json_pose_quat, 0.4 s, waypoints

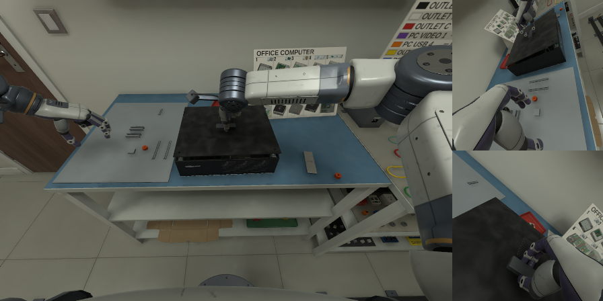R 596 8 124, 3 -1 -100, 100 6 3, 18, tips 15 31 124, 24 64 125, 6 64 125, -10 43 56, -22 42 50. L 502 429 143, 0 0 -100, -55 83 -1, 66, tips 15 -6 124, 23 -87 126, 6 -87 125, -10 -40 66, -21 -39 60. Base. Head 1 48. Camera 130 1 505, 67 1 -74, 1 -100 0
{"right": {"position": [0.596, 0.008, 0.124], "rotation": [0.013, 0.686, 0.728, 0.008], "gripper": 0.018, "thumb": [0.015, 0.031, 0.124], "index": [0.024, 0.064, 0.125], "middle": [0.006, 0.064, 0.125], "ring": [-0.010, 0.043, 0.056], "little": [-0.022, 0.042, 0.050]}, "left": {"position": [0.502, 0.429, 0.143], "rotation": [0.001, -0.288, 0.958, -0.003], "gripper": 0.066, "thumb": [0.015, -0.006, 0.124], "index": [0.023, -0.087, 0.126], "middle": [0.006, -0.087, 0.125], "ring": [-0.010, -0.040, 0.066], "little": [-0.021, -0.039, 0.060]}, "base": [0.000, 0.000, 0.000], "head": [0.014, 0.837]}

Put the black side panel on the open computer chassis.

{"right": {"position": [0.594, 0.008, 0.120], "rotation": [0.019, 0.685, 0.728, 0.013], "gripper": 0.003, "thumb": [0.018, 0.060, 0.112], "index": [0.022, 0.050, 0.120], "middle": [0.005, 0.049, 0.118], "ring": [-0.011, 0.043, 0.056], "little": [-0.021, 0.041, 0.051]}, "left": {"position": [0.502, 0.429, 0.144], "middle": [0.006, -0.088, 0.125], "little": [-0.022, -0.039, 0.060]}}
